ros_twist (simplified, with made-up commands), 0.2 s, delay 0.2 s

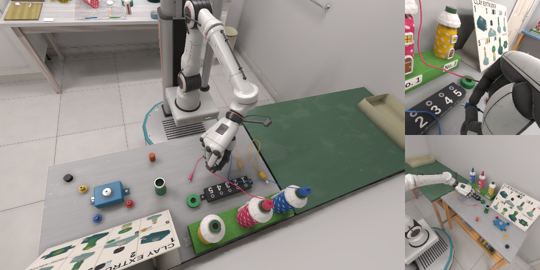R 633 -72 63, 38 -8 -92, 33 -92 22, 0, tips 25 52 155, 26 77 157, 9 64 90, -14 61 80, -31 59 73. Base. Camera 860 -307 698, -50 30 -81, 34 93 13

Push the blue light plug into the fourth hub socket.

twist: {linear: {x: 0.012, y: -0.029, z: 0.037}, angular: {x: -0.51, y: 0.34, z: 0.34}}
gripper: {position: 0.000}
thumb: {thumb_x: 0.000, thumb_y: 0.000, thumb_z: 0.005}
index: {index_x: 0.000, index_y: -0.006, index_z: -0.004}
middle: {middle_x: 0.000, middle_y: 0.000, middle_z: 0.000}
ring: {ring_x: 0.000, ring_y: 0.000, ring_z: 0.000}
little: {little_x: 0.000, little_y: 0.000, little_z: 0.000}
cmd_vel: {linear: {x: 0.000, y: 0.000}, angular: {z: 0.00}}
